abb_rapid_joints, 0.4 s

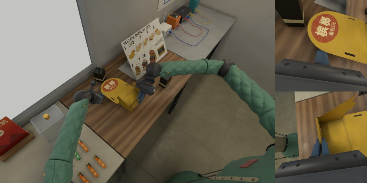R joints 77 31 -77 103 -78 71 -38, 725 79 90, -17 54 -82, 96 28 -1, 6. L joints 86 50 -95 87 -61 45 -46, 922 222 30, 25 -66 -71, -93 -36 1, 0. Torso joints 566. Base. Camera 354 434 899, 43 -39 -81, -60 -80 6
T_ROB_R: MoveAbsJ [77.5,30.6,-76.7,102.6,-78.4,71.1,-38.0], vmax, fine, tool0;
T_ROB_R: g_MoveTo 5.9;
T_ROB_L: MoveAbsJ [85.9,49.7,-95.3,87.2,-61.4,45.3,-46.4], vmax, fine, tool0;
T_ROB_L: g_MoveTo 0.0;
Set_torso [565.8];
Set_base [0.0,0.0,0.0];

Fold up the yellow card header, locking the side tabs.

T_ROB_R: MoveAbsJ [76.9,30.5,-76.8,102.5,-78.5,70.7,-39.4], vmax, fine, tool0;
T_ROB_R: g_MoveTo 0.0;
T_ROB_L: MoveAbsJ [87.8,50.2,-95.1,89.2,-62.4,45.9,-43.5], vmax, fine, tool0;
Set_base [-0.1,0.0,0.0];
